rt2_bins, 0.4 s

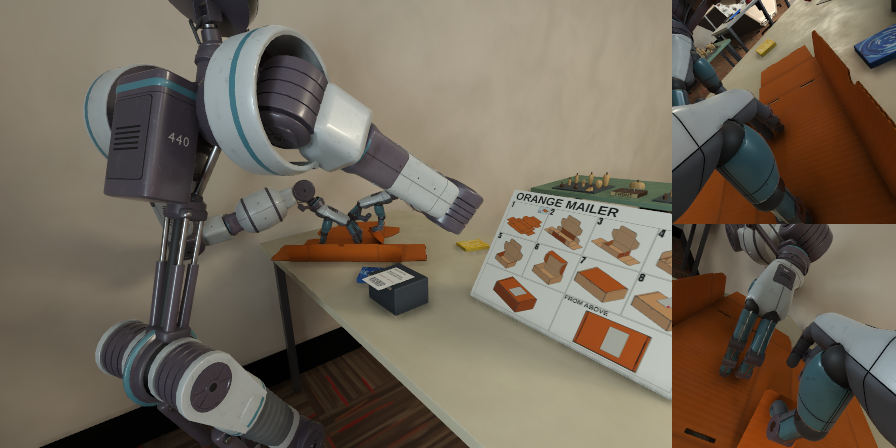R 721 -3 60, -7 26 -96, -25 93 27, 34, tips 23 20 139, 23 96 141, 8 54 93. L 615 50 19, 2 -1 -100, -47 88 -2, 114, tips 21 13 152, 30 -123 155, 6 -121 152. Base. Camera -433 -581 481, 82 50 -29, 50 -86 -9

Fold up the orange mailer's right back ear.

0 126 138 107 110 124 124 182 128 128 127 128 128 128 128 128 128 128 128 128 128 128 128 18 128 128 128 128 128 128 128 128 128 128 128 128
